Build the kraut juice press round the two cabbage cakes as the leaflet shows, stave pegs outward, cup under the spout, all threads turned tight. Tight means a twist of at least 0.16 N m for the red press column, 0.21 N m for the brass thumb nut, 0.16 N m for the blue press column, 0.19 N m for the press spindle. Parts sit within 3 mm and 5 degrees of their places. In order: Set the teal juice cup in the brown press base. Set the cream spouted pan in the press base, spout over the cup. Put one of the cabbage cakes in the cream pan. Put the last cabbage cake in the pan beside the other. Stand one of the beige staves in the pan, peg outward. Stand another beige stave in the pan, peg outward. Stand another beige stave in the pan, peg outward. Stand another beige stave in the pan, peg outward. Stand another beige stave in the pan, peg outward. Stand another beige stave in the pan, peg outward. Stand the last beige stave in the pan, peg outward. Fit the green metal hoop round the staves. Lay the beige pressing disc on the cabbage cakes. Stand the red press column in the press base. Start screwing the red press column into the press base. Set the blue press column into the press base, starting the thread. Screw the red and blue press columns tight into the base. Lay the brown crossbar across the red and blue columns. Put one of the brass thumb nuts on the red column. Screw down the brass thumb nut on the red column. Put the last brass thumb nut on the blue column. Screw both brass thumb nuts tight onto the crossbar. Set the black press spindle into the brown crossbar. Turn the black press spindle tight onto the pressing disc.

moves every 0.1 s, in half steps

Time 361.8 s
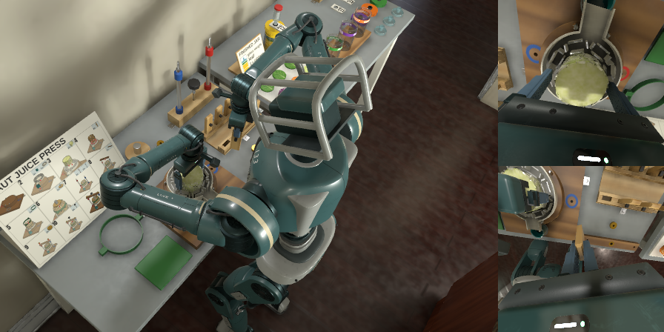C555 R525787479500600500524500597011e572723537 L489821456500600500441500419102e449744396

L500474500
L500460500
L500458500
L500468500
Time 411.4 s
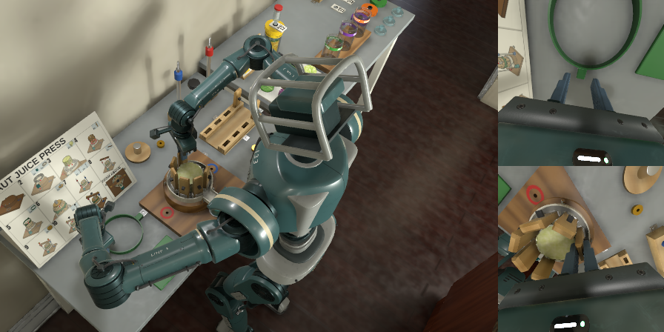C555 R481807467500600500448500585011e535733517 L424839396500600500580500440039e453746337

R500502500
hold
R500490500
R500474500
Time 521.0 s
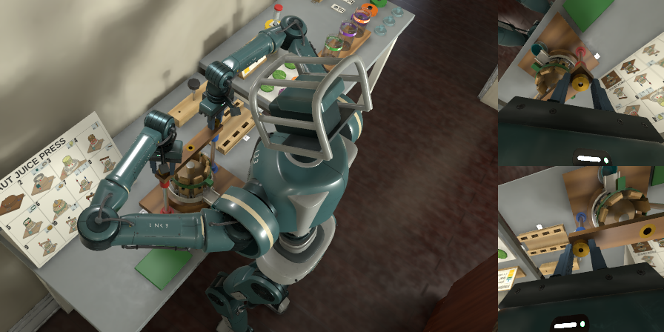C555 R506778479500600500432500426029e559724533 L471779433500600500400500498040e446728362

R500500500498620501500 L500500500500406500500
R500500500500620503500 L500500500500384500500
R500500500500622503500e502482496 L500500500502380499500e503488498
R499500498500622503500 L500500500502380499500
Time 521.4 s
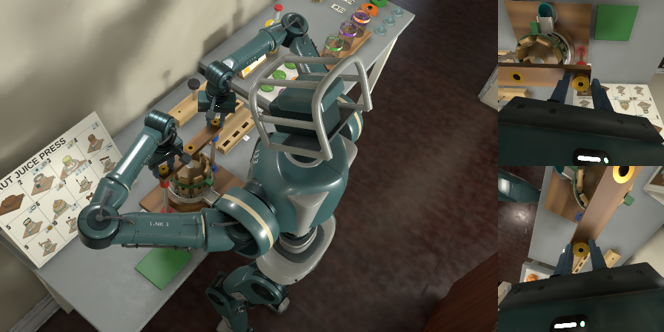C555 R506778479500600500400500494029e559721533 L471779433500600500426500433040e447726361

R499500498500620503500 L500500500502380499500
R500500500500620503500e504480495 L501500502502380499500e503488500
R500500500500622503500 L500500500500378500500
R500500500501620502500 L500500500500378500500
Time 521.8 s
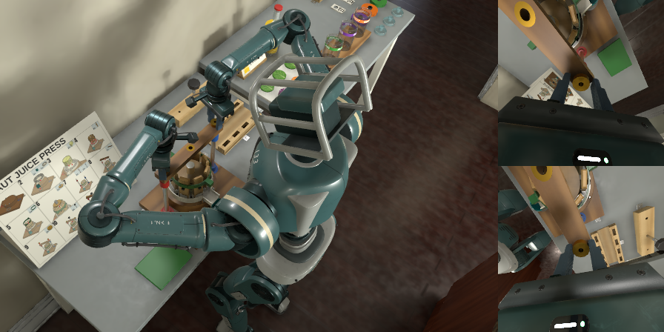C555 R506778479501600500432501574029e560717532 L471778433500600500505500400040e447723362

R500500500501620502500e502478493 L500500500502380499500e503488498
R499500498501620502500 L500500500502380499500
R499500498501620502500 L499500498502380499500
R500500500501620502500 L500500500502380499500e503486498
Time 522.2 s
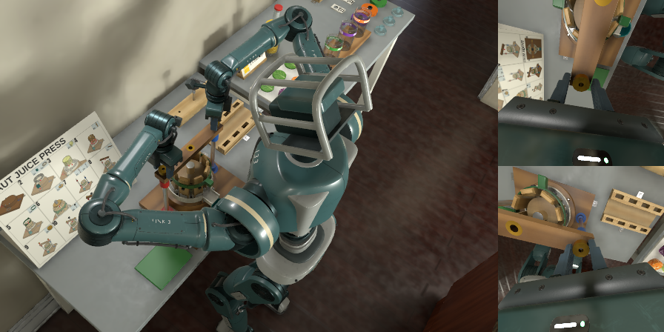C555 R506778479501600500513500599029e561713531 L471779433500600500580500440040e448721361

R499500498501620502500 L500500500502380499500
R499500498501620502500e503474490 L500500500502380499500
R499500498501620502500 L500500500502380499500
R499500498501620502500e503470488 L500500500500380500500e506482501
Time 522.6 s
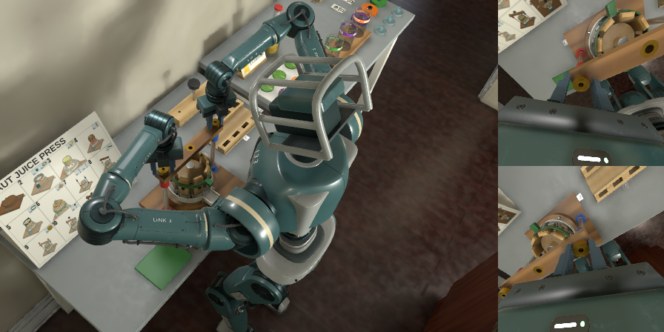C555 R506778479500600500590500544029e561708529 L471779433500600500594500534040e448719361

R499500498498620501500 L502500499499380498500
R499500498498620501500 L500500500502380499500
R499500498500612503511 L500500500502380499500e505484496
R499500498500570503500 L499500498502380499500
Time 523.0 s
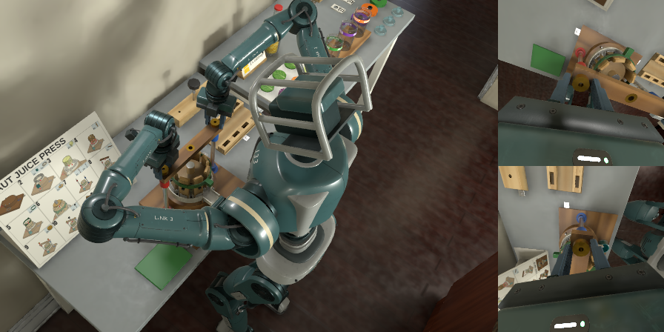C555 R506778479500600500593500465039e562703526 L471779433500600500534500594040e450715361

R502500499500526500500 L500500500500388500500
L501500502500428500500
hold
hold
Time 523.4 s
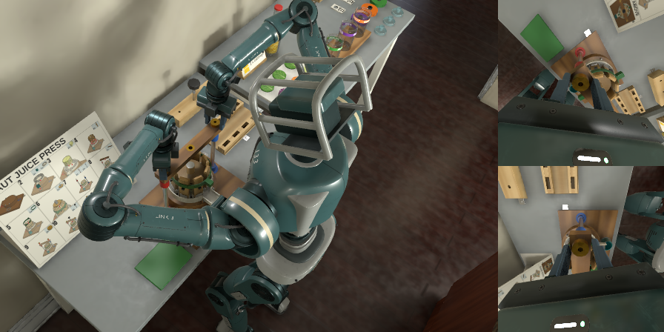C555 R506778479500600500592500460040e562702526 L471779433500600500492500600040e450713361

L499500498500500500500
R500500500500492500500 L499500498500492500500
R500500500500450500500 L500500500500452500500e504488499
R500500500500406500500 L500500500502408499500
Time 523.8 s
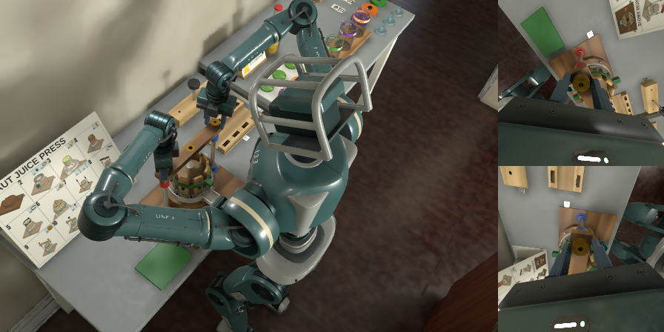C555 R506778479500600500599500483040e562703526 L471779433500600500469500595040e450712361

R501502502502386499500e498522511 L501500502502386499500
R500500503502380499500 L500500500500388497479
R500500500502380499500 L500500500499428498500
R500500500499380498500 L500500500500482500500
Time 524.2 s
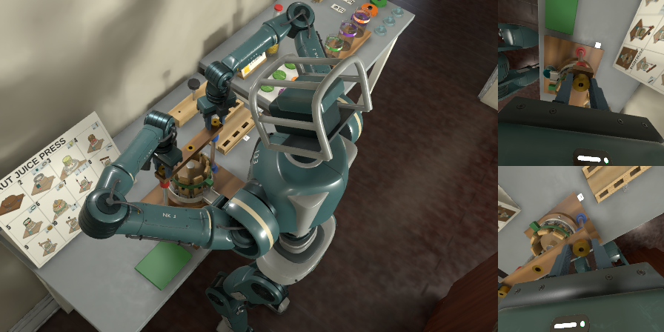C555 R506778479500600500576500564040e561709529 L471779433500600500419500558029e452710361

R500500500499380498500e497520510 L500500500500546500500e500500500
R501500502500380500500 L500500500500594500500
R500500500500380500500 L500500500498616501500
R500502500502380499500 L500500500500620503500
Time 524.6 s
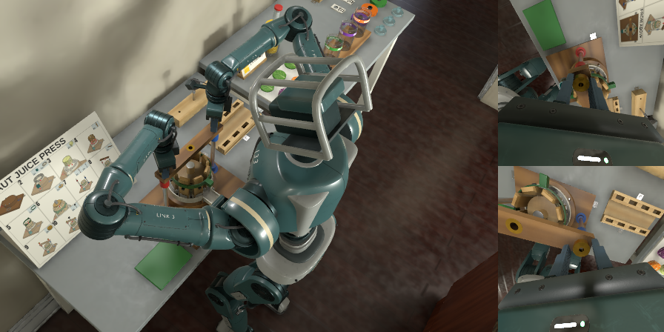C555 R506778479501600500499500600040e561714531 L471779433500600500472500596028e451712361

R498502501502380499500e496516505 L500500500500622500500
R500500500500378500500 L500500500500622500500
R500498500500378500500 L500500500500620500500e497510500
R501500502502380499500 L500500500500620503500
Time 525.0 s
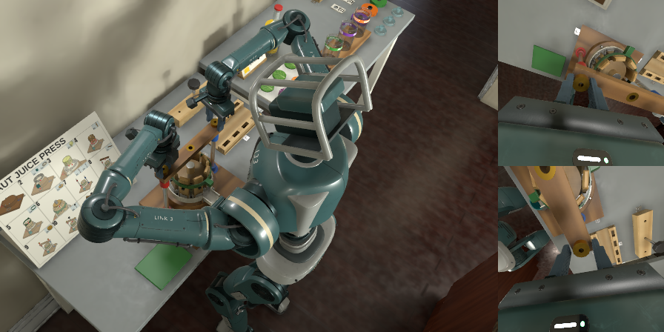C555 R506778479500600500422500563040e560718532 L471779433500600500556500583028e449715361

R500502500502380499500 L500500500500620503500
R500502500499380498500e497516502 L500500500498620501500
R500500500499380498500 L500500500498620501500
R500500500502380499500 L500500500500620500500e497510500
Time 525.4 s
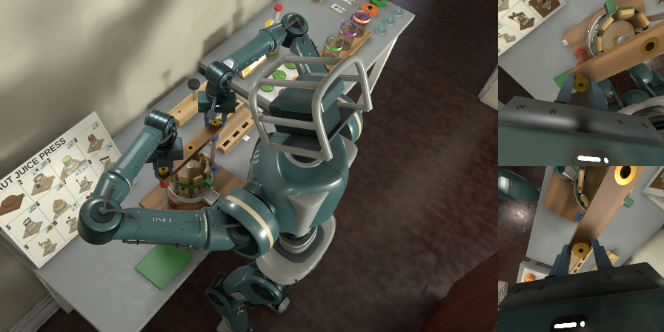C555 R506778479500600500402500480040e560721533 L471779433500600500600500510027e448719361

R500500500502380499500 L500500500500622500500
R500500500499380498500 L500500500498622501500
R500500500499380498500e498512501 L500500500498620501500
R500500500500380500500 L500500500498620501500
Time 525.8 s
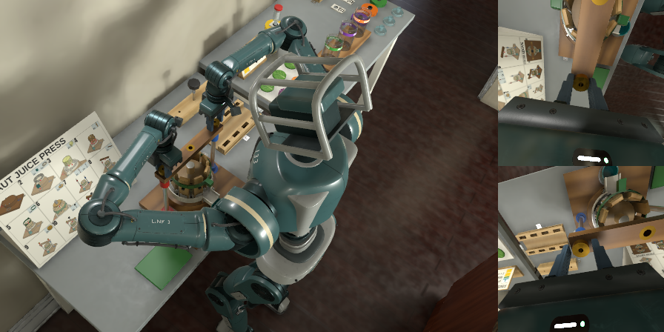C555 R506778479500600500453500412040e559725533 L471779433500600500571500430027e448721361

R502500499502380499500 L499500498500620503500e499506498
R500500500502380499500 L497500500500620503500
R500500500500378500500 L498500501500622503500
R500500500500388500479 L500500500500620503500
